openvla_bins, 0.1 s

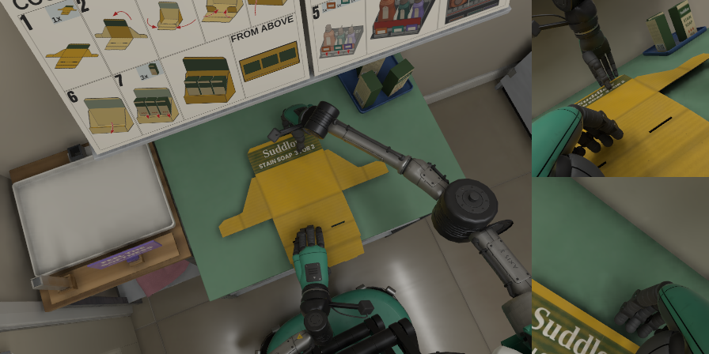R 73 -102 1176, 3 50 87, -36 -81 47, 56, tips 15 12 125, 21 82 126, 4 82 126, -12 83 122, -27 85 109. L 130 176 1103, 14 -14 98, 19 98 11, 80, tips 15 1 124, 21 -94 126, 4 -94 125, -13 -94 121, -27 -92 108. Base. Camera 1134, 0 -26 -97

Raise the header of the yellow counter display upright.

128 128 128 128 128 128 147 128 128 128 128 128 128 128 128 128 128 128 128 128 128 128 128 128 128 128 128 128 214 128 128 128 128 128 128 128 128 128 128 128 128 128 128 128 128 128 128
